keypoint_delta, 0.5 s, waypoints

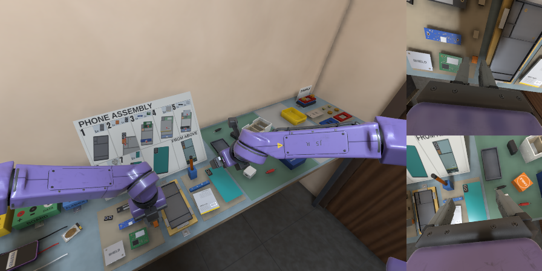R 79 497 441, -19 82 54, 89 -8 44, 94. L -158 609 284, -1 100 0, 88 1 47, 25. Base. Camera 1449, 0 66 75, 100 0 0

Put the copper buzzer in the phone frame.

R500500500 L500522500503500501503501501 B500500500
